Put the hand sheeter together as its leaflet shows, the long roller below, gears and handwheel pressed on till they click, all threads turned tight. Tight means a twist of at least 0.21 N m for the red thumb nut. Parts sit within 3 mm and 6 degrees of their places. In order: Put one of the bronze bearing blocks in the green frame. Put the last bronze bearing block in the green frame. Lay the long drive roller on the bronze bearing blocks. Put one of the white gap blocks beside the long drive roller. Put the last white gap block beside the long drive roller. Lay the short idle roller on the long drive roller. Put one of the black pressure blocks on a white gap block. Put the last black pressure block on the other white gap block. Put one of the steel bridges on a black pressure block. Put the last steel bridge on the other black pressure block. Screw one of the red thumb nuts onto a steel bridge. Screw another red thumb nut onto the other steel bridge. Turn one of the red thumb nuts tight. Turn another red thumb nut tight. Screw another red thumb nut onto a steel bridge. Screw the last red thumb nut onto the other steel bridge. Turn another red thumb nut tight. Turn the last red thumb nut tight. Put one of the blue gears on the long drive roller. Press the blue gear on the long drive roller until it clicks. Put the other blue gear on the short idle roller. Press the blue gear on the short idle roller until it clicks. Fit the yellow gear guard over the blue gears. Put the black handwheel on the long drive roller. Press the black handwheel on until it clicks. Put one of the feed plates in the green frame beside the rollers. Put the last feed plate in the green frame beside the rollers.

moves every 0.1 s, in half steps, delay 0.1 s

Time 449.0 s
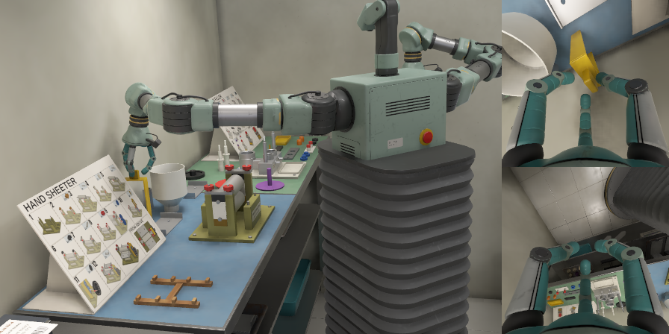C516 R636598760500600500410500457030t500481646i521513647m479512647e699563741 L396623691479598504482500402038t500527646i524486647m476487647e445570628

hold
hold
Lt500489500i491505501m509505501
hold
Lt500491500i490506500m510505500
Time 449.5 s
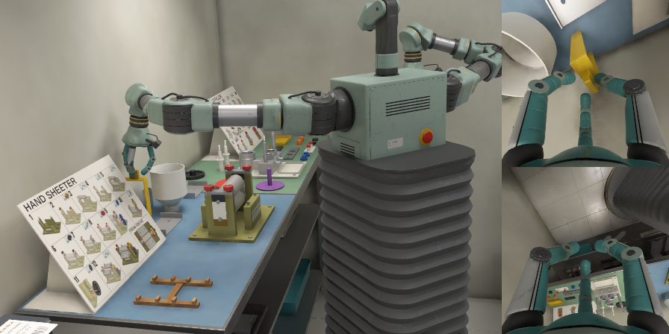C516 R636598760500600500409500457030t500481647i521513647m479512647e699563741 L396623691479598504482500402029t500521647i520488648m480489648e445570628

Li492505499m508505499
Lt500497500m509505498
Lt500496499i492506497m511507496
Lt500494499i491507496m512508495
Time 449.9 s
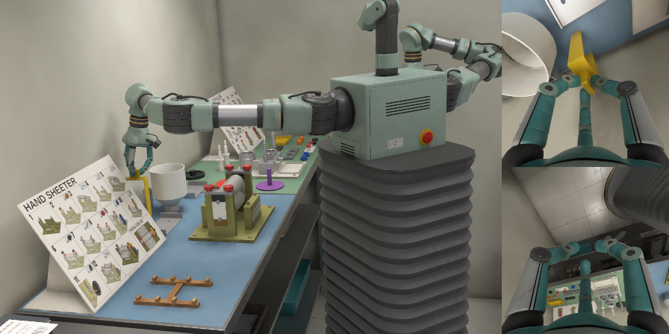C516 R636598760500600500409500457030t500481647i521513647m479512647e699563741 L396623691479598504482500402014t500517647i512492648m489492648e445570628

Lt500492497i490508495m510509494
Lt500490496i492507495m506509495
Lt500488494i495506495m502509495
hold
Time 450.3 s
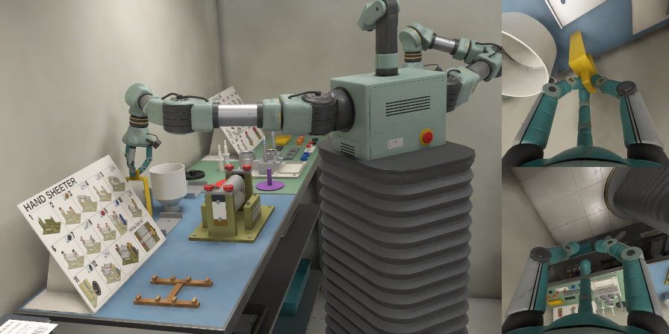C516 R636598760500600500410500457030t500481647i521513647m479512647e699563741 L396623691479598504482500402008t500518648i508495646m494494646e445570628

hold
hold
L503470499
L503442499
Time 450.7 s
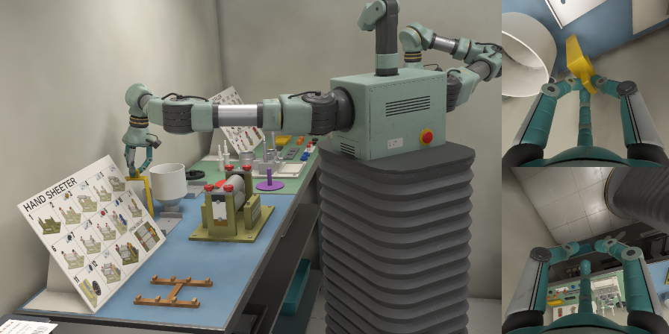C516 R636598760500600500410500457030t500481647i521513647m479512647e699563741 L396623691479598504482500402008t500518648i507494645m492495645e445570628

L503406499500504500500
L503386497498510499500
L503374497496524498500
L503374499493536497500
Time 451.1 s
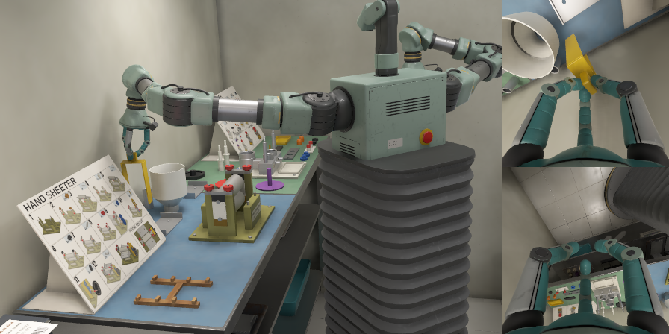C516 R635598760500600500410500457030t500481647i521513647m479512647e699563741 L396606691480598504478500402008t500518648i507494645m492495645e446564630

L501378498491546494500
L503382499491552494500
L509388499491556494500
L518394499493560497500
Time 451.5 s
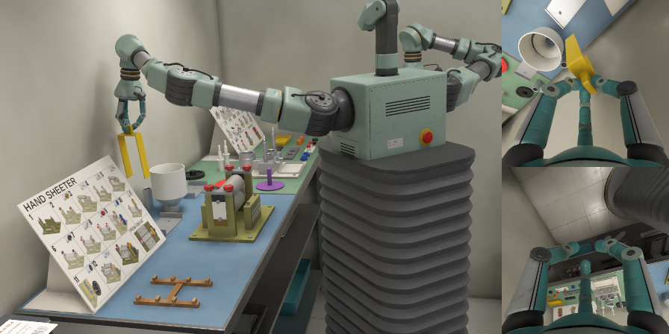C516 R636598760500600500409500457030t500481647i521513647m479512647e699563741 L396584691485599505451497413008t500518648i507494645m492495645e448551637

L532404500493562497500
L549414503493562495500
L565430505493562495500
L578446506493564495500
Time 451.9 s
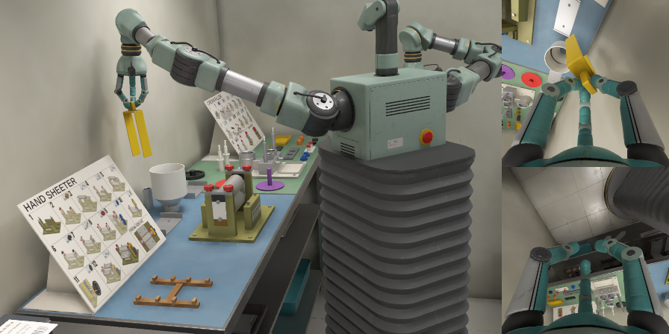C516 R636598760500600500410500457030t500481647i521513647m479512647e699563741 L402567691490599506421495439008t500518648i507494645m492495645e453539642

L586466507495566496500
L588480508496566494500
L590490506499566493500
L590494506499566493500
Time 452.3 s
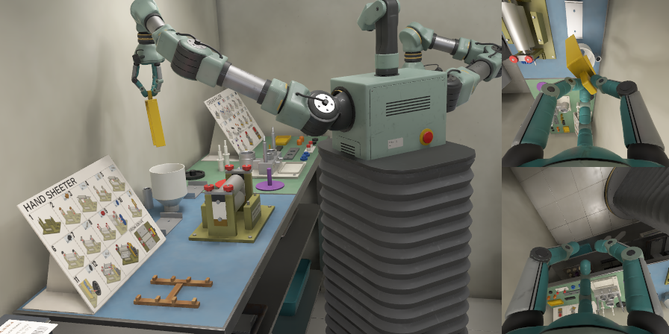C516 R636598760500600500409500457030t500481647i521513647m479512647e699563741 L418562693495600506403496477008t500518648i507494645m492495645e455534637

L590494506500566494500
L589496508500566494500
L589496508502566494500
L589496508502566494500
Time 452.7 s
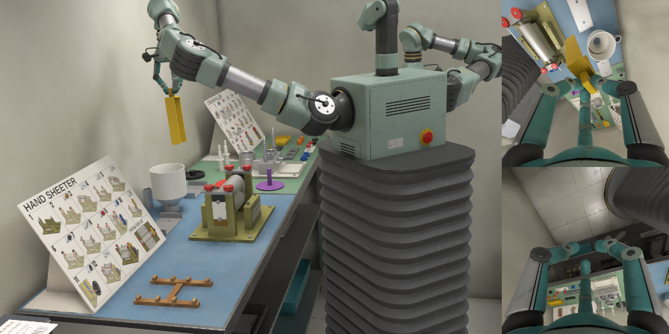C516 R636598760500600500410500457030t500481647i521513647m479512647e699563741 L435561695501600506402500520008t500518648i507494645m492495645e455534632

L588494508504566495500
L588494508504566495500
L590496506507564494500
L592498507507564494500
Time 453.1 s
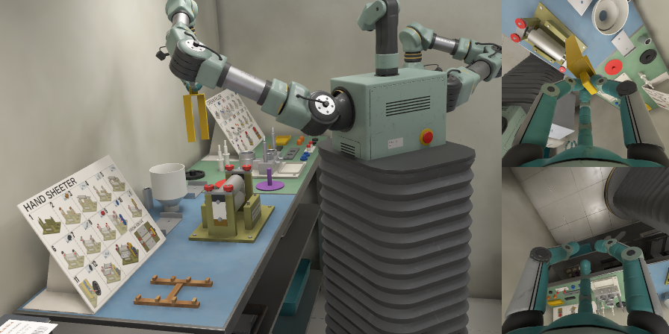C516 R636598760500600500409500457030t500481647i521513647m479512647e699563741 L451561697506600507419501559008t500518648i507494645m492495645e455534630

L592502507507564494500
L589510508509564495500
L588526508509562495500
L581542507510560496500
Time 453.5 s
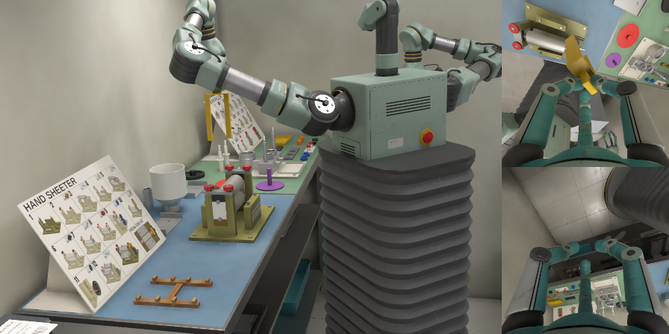C516 R636598760500600500410500457030t500481646i521513647m479512647e699563741 L468562699512599508450500587008t500518648i507494645m492495645e455535631

L567564506510560496500
L550582503510558496500
L530596499511556494500
L515606500513554495500
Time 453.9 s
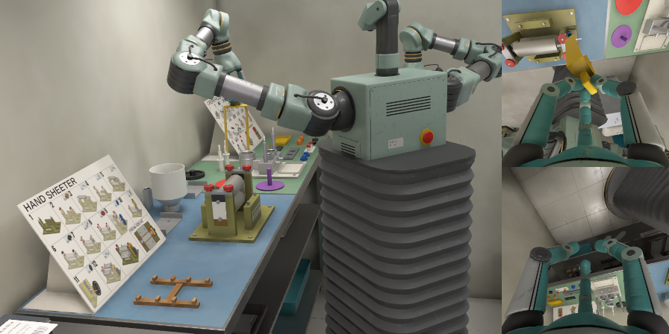C516 R636598760500600500410500457030t500481647i521513647m479512647e699563741 L480575700517598508486495599008t500518648i507494645m492495645e451542633

L505614498512550496500
L502618496512542498500e485556483
L501618498507528499500
L501612498
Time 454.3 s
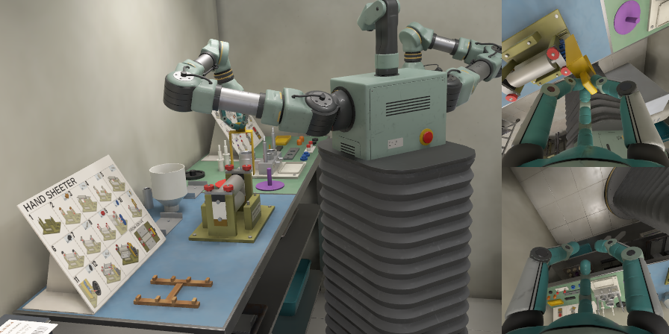C516 R636598760500600500410500457030t500481646i521513647m479512647e699563741 L481597700522597508517488598008t500518648i507494645m492495645e448554630

L501592498
L501566498
L501534498
hold
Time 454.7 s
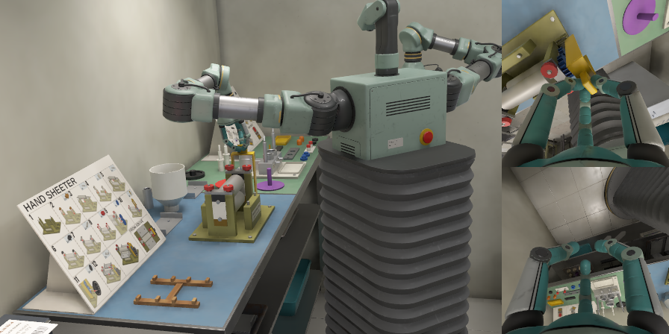C516 R636598760500600500410500457030t500481646i521513647m479512647e699563741 L481613700523597508520487597008t500518648i507494645m492495645e446561629

hold
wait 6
L500498496
hold
hold
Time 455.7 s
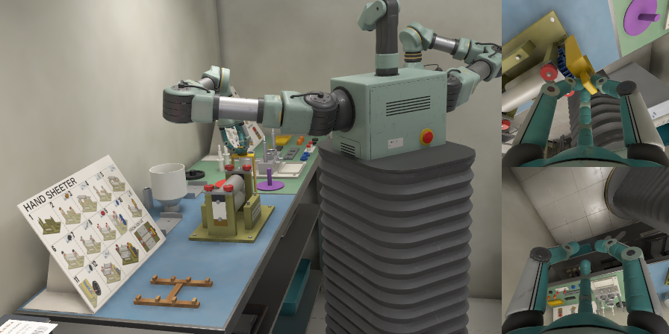C516 R636598760500600500409500457030t500481647i521513647m479512647e699563741 L481614700523597508519487597008t500518648i507494645m492495645e446562628

hold
L496498488498504499500
L492498477498510499500
L489498469498512499500
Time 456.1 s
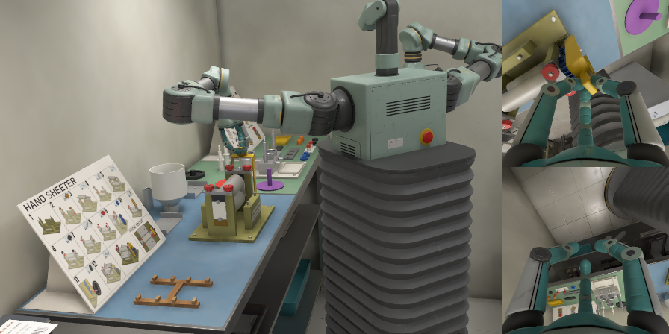C516 R636598760500600500410500457030t500481646i521513647m479512647e699563741 L481614699523597507521488597008t500518648i507494645m492495645e446562628

L490498472498512499500
L493498480
L497498490498504499500
hold
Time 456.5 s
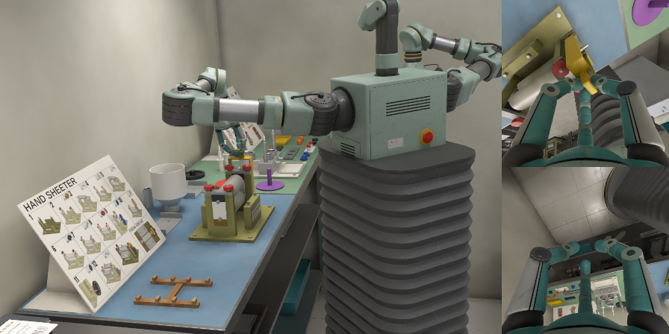C516 R636598760500600500410500457030t500481647i521513647m479512647e699563741 L479615695524597505527488596008t500518648i507494645m492495645e446563624

hold
hold
hold
hold
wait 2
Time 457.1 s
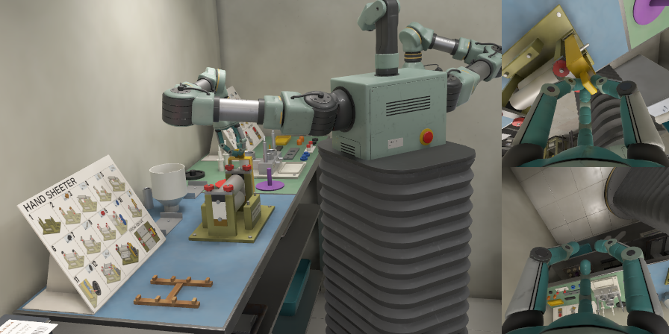C516 R636598760500600500410500457030t500481646i521513647m479512647e699563741 L479615695524597504527489596008t500518648i507494645m492495645e446563624

L501498498
L502504501
L502508501499500502500
L503510499
L501508498
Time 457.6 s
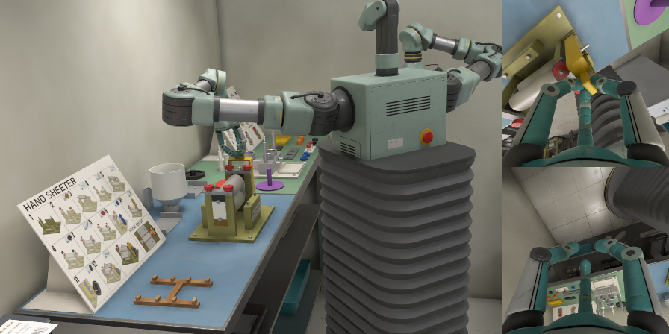C516 R636598760500600500410500457030t500481647i521513647m479512647e699563741 L479616695524597504527489596008t500518648i507494645m492495645e446563625

L501510498
L501510498
L502510496
L502510496
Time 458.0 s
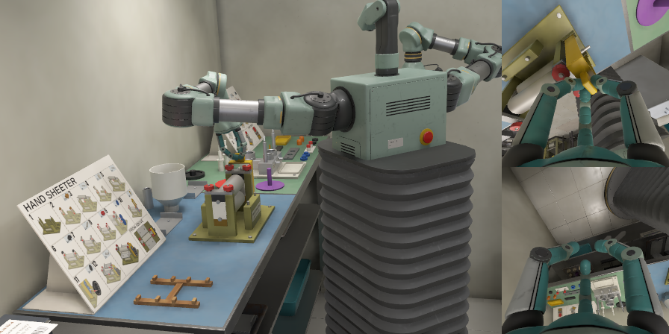C516 R636598760500600500410500457030t500481646i521513647m479512647e699563741 L479618695523597504527490596008t500518648i507494645m492495645e446564625

L501510498
L501510498
L501510498
L501506498
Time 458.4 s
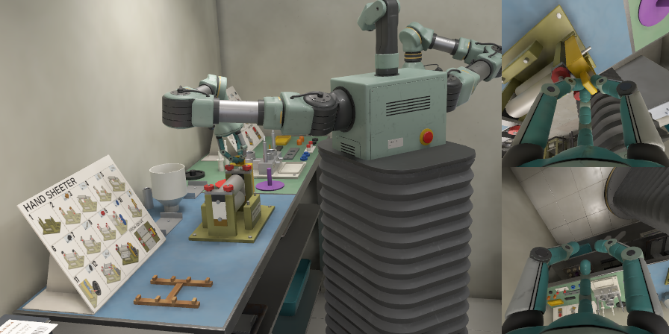C516 R636598760500600500409500457030t500481646i521513647m479512647e699563741 L479620695523597504527490596008t500518648i507494645m492495645e446565625

L501502498
hold
hold
Lt500514499i508495499m492495499
Lt500510496
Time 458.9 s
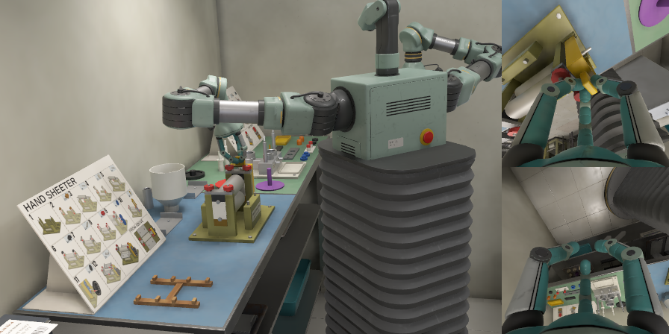C516 R636598760500600500409500457030t500481647i521513647m479512647e699563741 L479621695523597504527489596008t500518647i507494645m492495645e446565625

Lt500510496i508495499m492495499
Lt500510499i510495501m490494501
Lt500505502i506498502m495497502
Lt500501503i503500503m498499502
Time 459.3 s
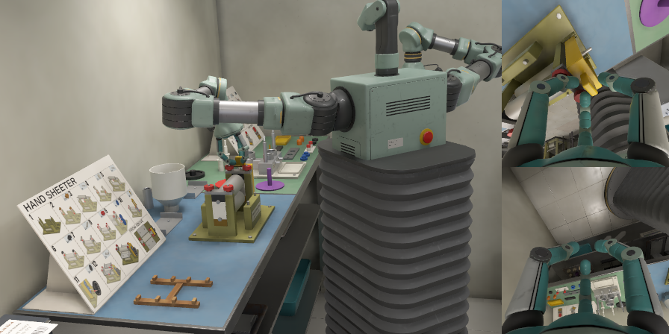C516 R636598760500600500410500457030t500481646i521513647m479512647e699563741 L479621695523597504527490596033t500532644i516489643m482489644e446565625

Li502501504
Li502502504
Li504502503
L501502498i506501503
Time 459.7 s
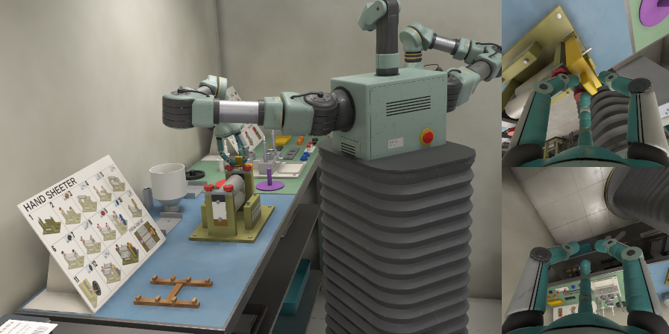C516 R636598760500600500409500457030t500481647i521513647m479512647e699563741 L479621695523597504527490596032t500531647i517491647m481489646e446565625

Li507498502
Li507494501
Li507491499
Rt500493500i502500500m498501500 L499496497i505489498
Rt500485500i509505500m491505500 L498476495501500503500i505488499
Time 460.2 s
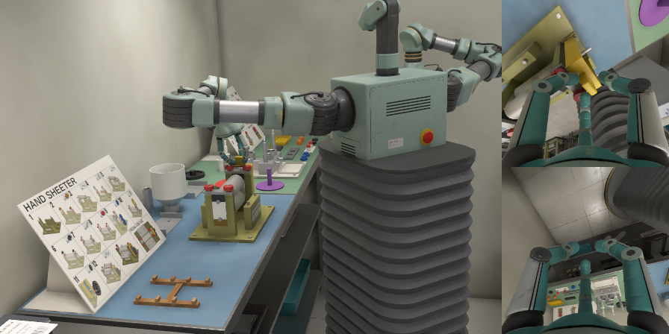C516 R636598760500600500409500457030t500480646i521513647m479512647e699563741 L479621695523597504528490596033t500531647i519491645m481489646e446565625

Rt500478500i516509500m484509500 L496450490500500506500i504487501
Rt500475500i521512500m479512500 L491420479498500514500i500495502
Rt500474500i523513500m477513500 L489404469497500524500t500499500i497506502m500501501e509448499
Rt500473500i524514500m476514500 L482402460494500530500i496509501
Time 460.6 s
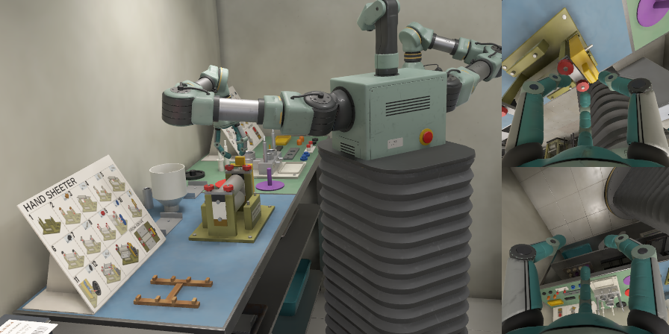C516 R636598760500600500410500457074t500454647i538522647m462522647e699563741 L478612693518598504528492596039t500531647i522480646m481489646e446563624

Ri518510500m482510500 L479414455495500528500i497508500
Ri510506499m490506499 L481446458496500520500m501500500
L485480468497500512500i499502500
L490498481
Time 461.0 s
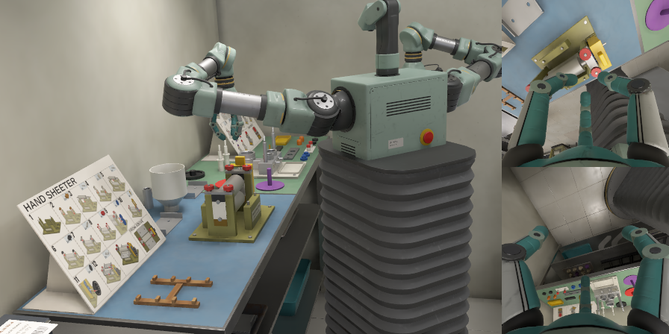C516 R636598760500600500409500457120t500432647i559534647m441534647e699563741 L474598685502600502529498596033t500530647i519489647m481489647e448555621

L496502490
hold
hold
hold
hold
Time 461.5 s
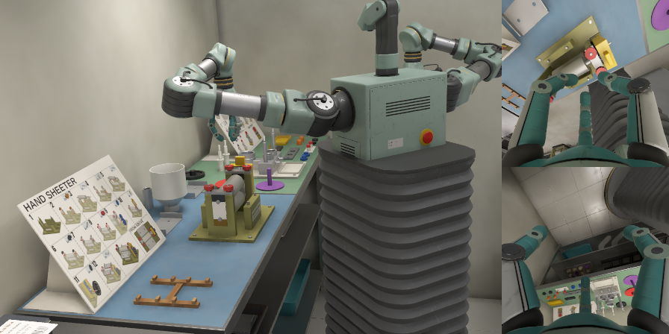C516 R636598760500600500410500457121t500432647i559534647m441534646e699563741 L473599684500600501529499596033t500530647i518489647m482489647e448556619

hold
R503498497
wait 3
R501498498
B500499503
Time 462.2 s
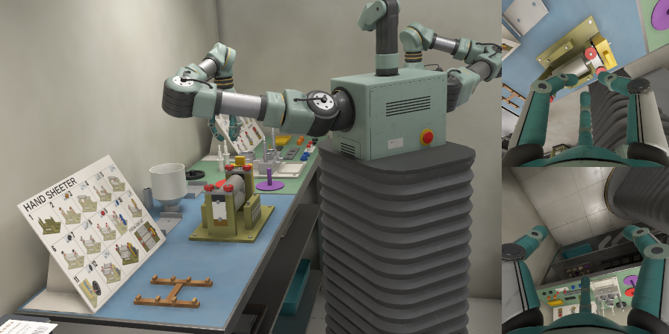C516 R636598760500600500410500457121t500432647i559534647m441534646e699563741 L473599684500600501529499596033t500530647i518489647m482489647e448556619

B501498511
B501497520
B501496528
B502495536
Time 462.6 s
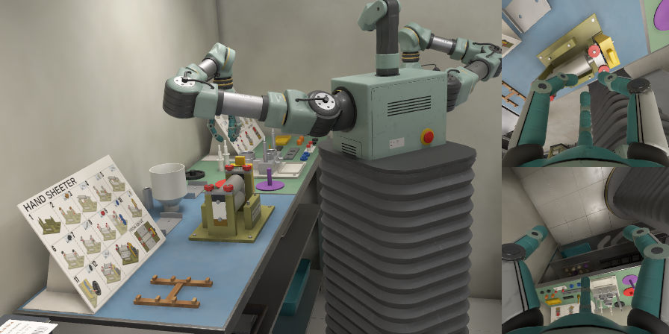C516 R633598762500600500411500455121t500432647i559534647m441534646e697564745 L472599681500600501526499597033t500530647i518489647m482489647e450556615

B503494544
B503493551
B503492557
B503491562
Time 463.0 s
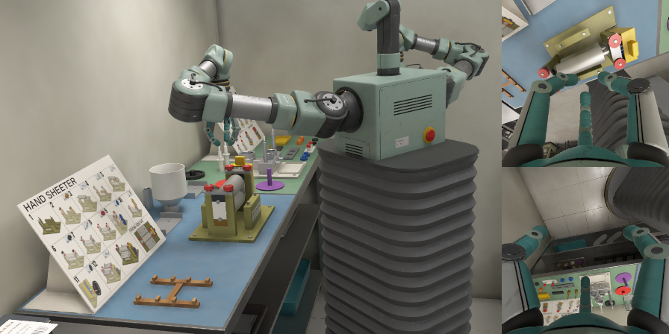C516 R619598768500600500417500444121t500432647i559534647m441534646e685563760 L470599667500600501513499599033t500530647i518489647m482489647e456556600

B503490568
B504490573
B504489576
L500498500 B504489579
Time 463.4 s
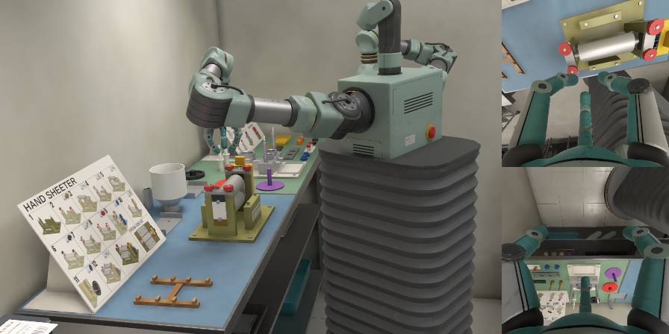C516 R597598775500600500431500428121t500432647i559534647m441534646e663563780 L471599646500600501493499600033t500530647i518489647m482489647e471556577

B504489581
B505489582
B505488583
B505488583
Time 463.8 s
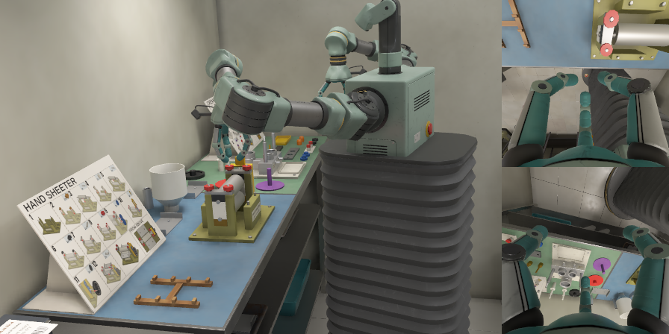C516 R569598777500600500450500413121t500432647i559534647m441534646e631563797 L478599621500600501469499595033t500530647i518489647m482489647e495556554

B504488581
B504489579
B504490576
B504490572
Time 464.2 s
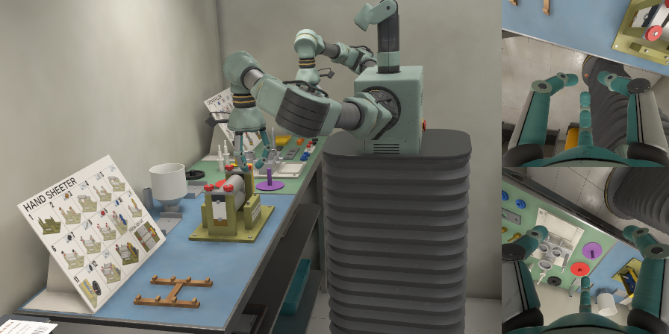C516 R541598772500600500473500404121t500432647i559534647m441534646e597563807 L491599599500600501447499585033t500530647i518489647m482489647e524556538

B504490567
B503491562
B503492556
B503493550
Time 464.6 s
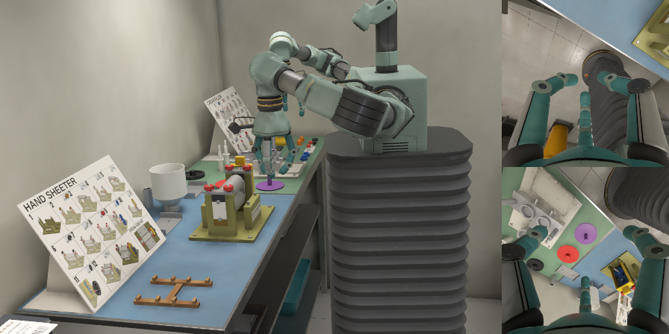C516 R519598762500600500493500400121t500432647i559534647m441534646e566563808 L505599582500600501430499572033t500530647i518489647m482489647e550556529

B502494543
B501495536
B501496528
B501497519
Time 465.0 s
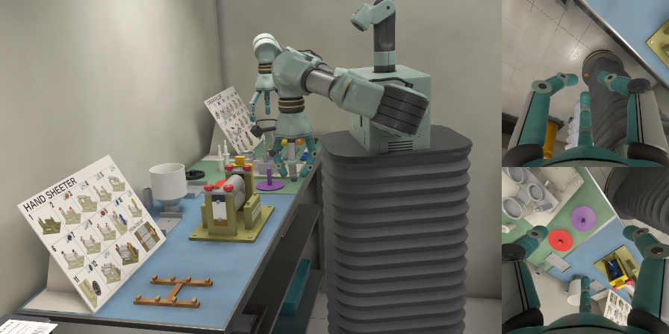C516 R506598753500600500506500400121t500432647i559534647m441534646e547563805 L517599574500600501421499562033t500530647i518489647m482489647e568556527

B501498511
hold
hold
hold
